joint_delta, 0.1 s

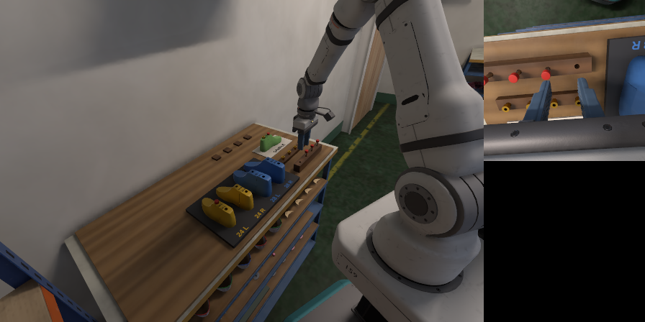R joints 105 33 112 1 36 -36, -70 -475 118, 1 0 -100, 94 35 1, 33. Torso joints 574. Base. Camera 462 78 589, -34 -74 -58, -88 47 -8

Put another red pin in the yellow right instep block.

R523530481494487481500 B500500500
